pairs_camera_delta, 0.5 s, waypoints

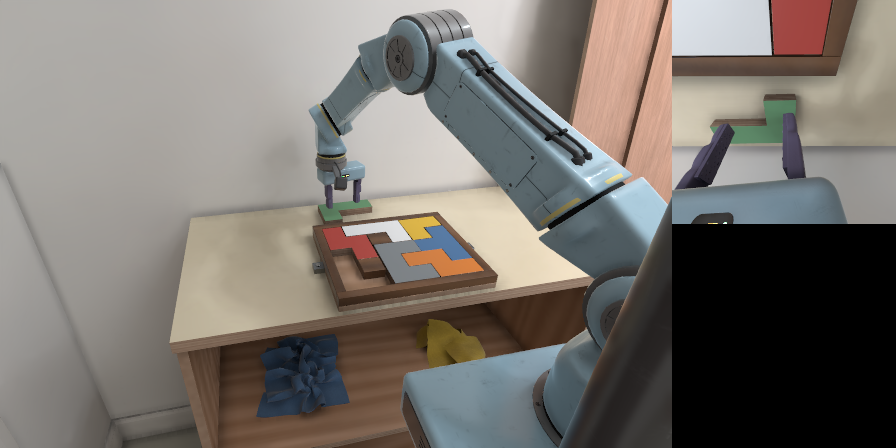R -10 -51 945, 0 88 48, -90 21 -37, 60. Base. Camera 486, 0 -87 -49

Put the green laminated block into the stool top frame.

position x=-23 y=-5 z=+25 rotation rx=+0.5 ry=+9.8 rz=+5.7 | base forward=+0 left=+0 turn_left=+0.0
